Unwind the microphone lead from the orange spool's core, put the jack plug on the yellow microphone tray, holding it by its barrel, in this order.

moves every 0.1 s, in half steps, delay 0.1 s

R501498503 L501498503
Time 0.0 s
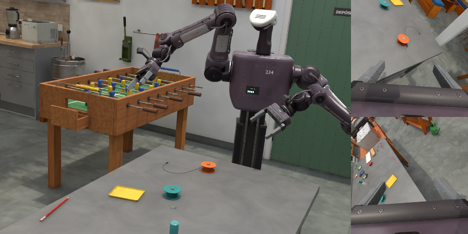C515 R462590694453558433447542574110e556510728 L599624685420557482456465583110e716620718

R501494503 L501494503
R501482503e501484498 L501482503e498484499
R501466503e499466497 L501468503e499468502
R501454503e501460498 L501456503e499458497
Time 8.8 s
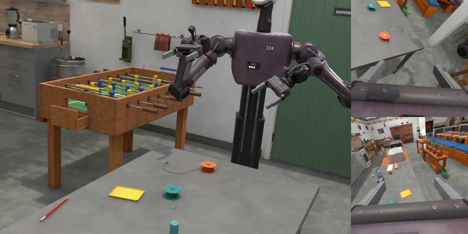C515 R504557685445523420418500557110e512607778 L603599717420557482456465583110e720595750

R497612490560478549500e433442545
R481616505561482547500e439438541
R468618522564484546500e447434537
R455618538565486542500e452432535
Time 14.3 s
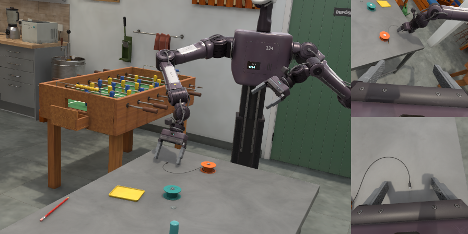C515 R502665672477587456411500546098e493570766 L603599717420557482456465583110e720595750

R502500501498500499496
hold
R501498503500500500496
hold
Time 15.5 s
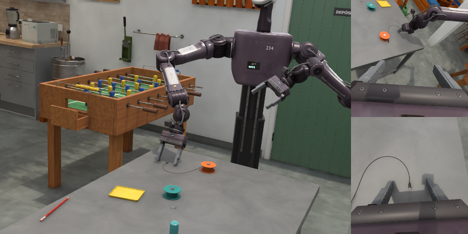C515 R502666672477587455411500546074e493570766 L603599717420557482456465583110e720595750

R501498503499500502496
hold
R501498503500500500496
hold
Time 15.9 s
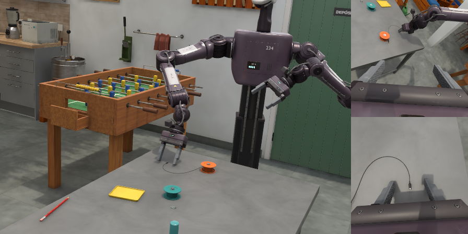C515 R502666672476586455411500546066e493570766 L603600717420557482456465583110e720595750

R501498503500500500496
hold
R501498503500500500496
hold
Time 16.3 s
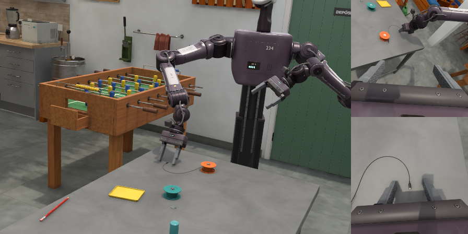C515 R502666672477586455411500546058e493570766 L603599717420557482456465583110e720595750

R502498501500500500496
hold
R502498501500500500496
hold
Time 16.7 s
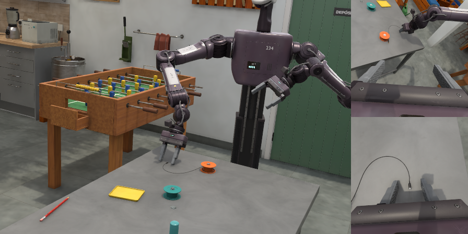C515 R502666672477587456411500546050e493570766 L603599717420557482456465583110e720595750

R501498503500500500496
hold
R501498503499500502496
hold
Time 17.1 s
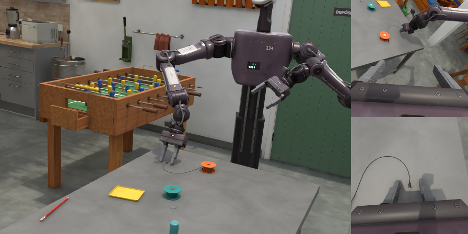C515 R502666672477587456411500546042e493570766 L603600717420557482456465583110e720595750

R502498501500500500496
hold
R502498501500500500496
hold
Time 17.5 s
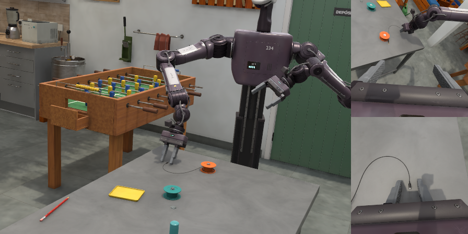C515 R502666672477586456411500546034e493570766 L603599717420557482456465583110e720595750

R501498503500500500496
hold
R501498503498500499496
hold
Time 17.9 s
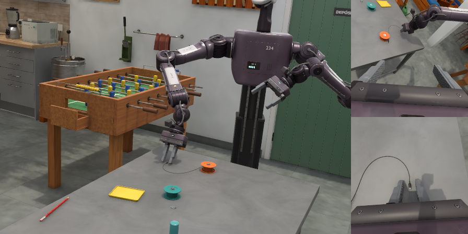C515 R502666672477587456411500546026e493570766 L603600717420557482456465583110e720595750

R501498503500500500496
hold
R502498501500500500496
hold
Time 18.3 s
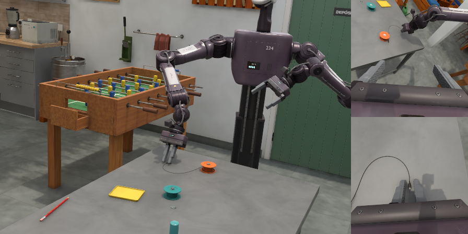C515 R502666672477586455411500546018e493570766 L603599717420557482456465583110e720595750

R502498501500500500496
hold
R501498503499500502497
hold
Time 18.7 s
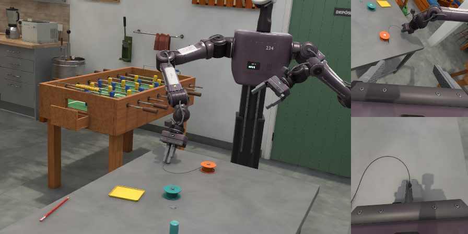C515 R503666672477587455411500546010e493570766 L603599717420557482456465583110e720595750

R501498503500500500497
hold
hold
R502498501500500500506
hold
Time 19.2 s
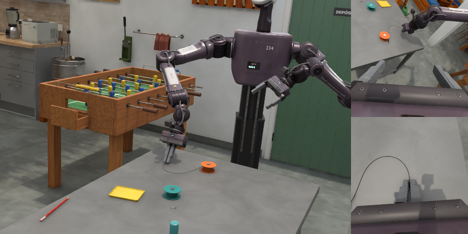C515 R502666672477586455411500546004e493570766 L603599717420557482456465583110e720595750

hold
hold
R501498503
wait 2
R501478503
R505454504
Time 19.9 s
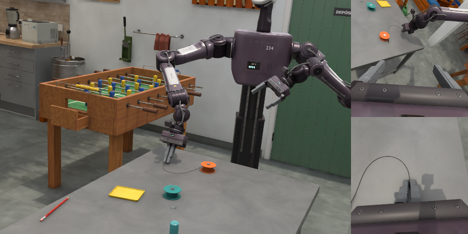C515 R502666672477586455411500546005e493570766 L603599717420557482456465583110e720595750

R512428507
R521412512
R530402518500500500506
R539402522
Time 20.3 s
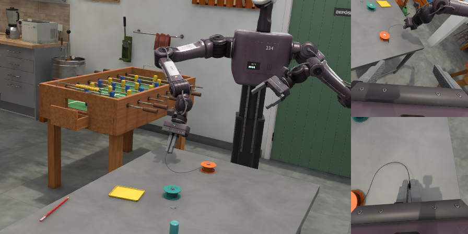C515 R505652673477586455411500546005e490565769 L603599717420557482456465583110e720595751

R546406524e498470495
R552408527
R560412528
R566418530e512472470
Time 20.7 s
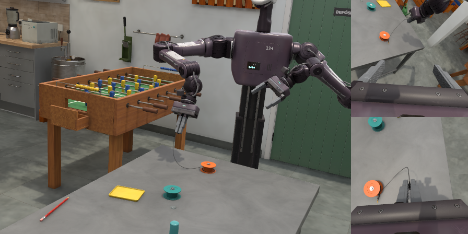C515 R514631679477586454411500546005e488559771 L603600717420557482456465583110e720595750

R572422530e513454460
R576428530e521438452
R579438529e531418448
R582446526e539402451
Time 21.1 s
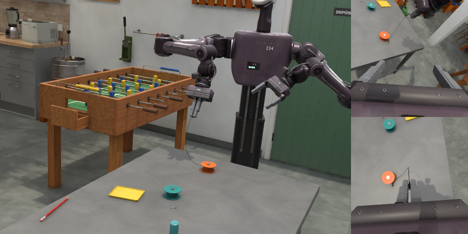C515 R529614685477586454411501546005e491549764 L603599717420557482456465583110e720595750

R588454521e553406446
R594462517e566414442
R599470500502498501500e582418439
R599472478500496500500e595420445
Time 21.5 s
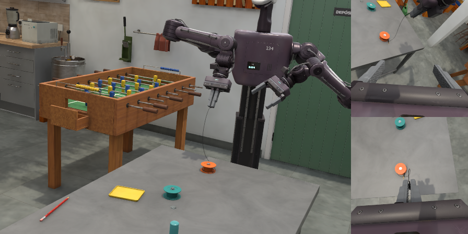C515 R549604689477586455411500546005e502529753 L603599717420557482456465583110e720595750

R588470455498496499500e598426459
R574470437498494499500e594436472
R553470420497492501500e578462477
R531468409496492500500e554490476
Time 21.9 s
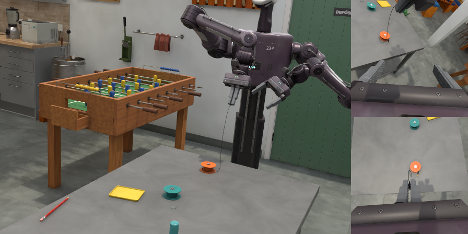C515 R568598680478586454410500543005e523512744 L603600717420557482456465583110e720595750

R505470403496492499500e531506480
R482472403496490499500e511516483
R455472412494488500500e491520490
R435472425494488500500
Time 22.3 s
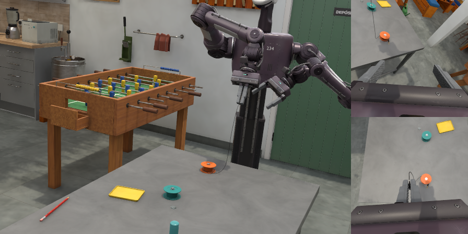C515 R571591658480585451407500537005e532512739 L603599717420557482456465583110e720595750

R417472442496490500500
R406472459496488500500
R400472482494488500500
R399472506494488500500
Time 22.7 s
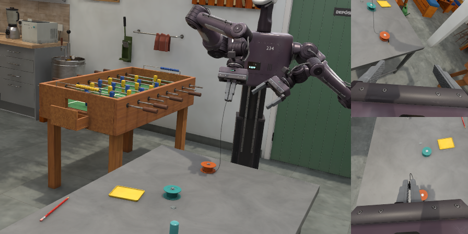C515 R555585644485583447404501529005e524514742 L603599717420557482456465583110e720595750

R403472529495488502500
R411472547495488502500e431500567
R427472566496488500500e429510578
R443474581497488501500e427528583
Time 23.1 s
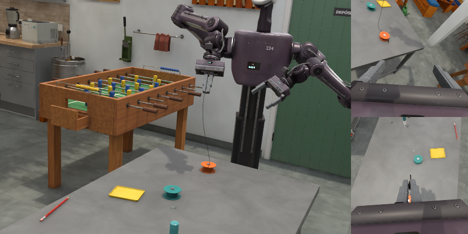C515 R533579648489581442402501520005e508514755 L603599717420557482456465583110e720595751

R462474592497488501500e435534584
R481472598496488500500
R506472599496488500500
R531472596497490501500
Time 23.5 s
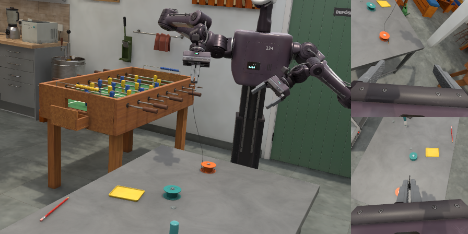C515 R524574668495578438401501510005e492521776 L603599717420557482456465583110e720595750

R555472586499490502500
R573470571497490501500
R590470550497490501500e511470500
R600472530497490501500e526448478
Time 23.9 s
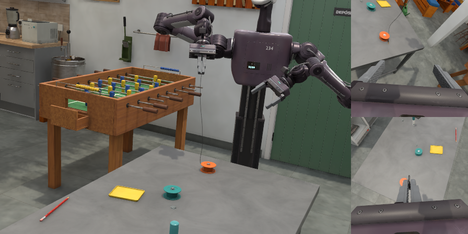C515 R534567686500576435400501502005e488526786 L603599717420557482456465583110e720595750

R603472506497492501500e538436457
R602472482498492499500e550434442
R592472456498492499500e558440434
R579472436498492499500e561452431
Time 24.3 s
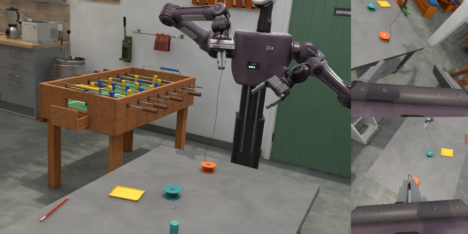C515 R556561688503575434400500495005e496513779 L603599717420557482456465583110e720595750

R556472421e560464435
R537470411497496501500e556476440
R511470406e546488449
R488470405e539496455
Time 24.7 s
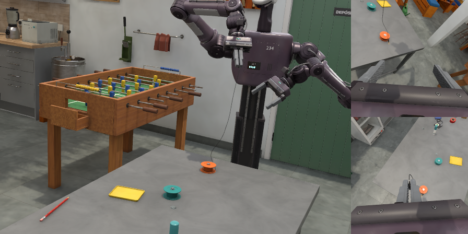C515 R570555670506575434400500491005e509504765 L603600717420557482456465583110e720595750

R462470410e526504465
R439472418e516508474
R420472436e503508486
R408470456e493510497
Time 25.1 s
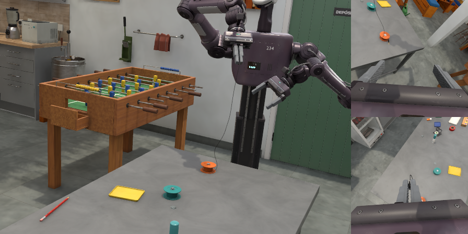C515 R563550650506575434400500490005e516504757 L603600717420557482456465583110e720595750

R401470474e487510506
R396472485e483508511
R395472494e483506511
R396476498e486506509
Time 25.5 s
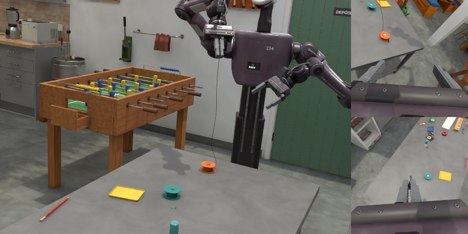C515 R542544642506574433400500490005e513505758 L603599717420557482456465583110e720595750

R398478503e490506509
R399476506
R404476510e492512499
R409480514e491512495
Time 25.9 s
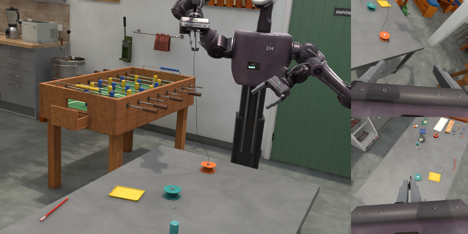C515 R519539642506574433400500490005e510506761 L603600717420557482456465583110e720595750

R430488514
R455490510
R478494507
hold
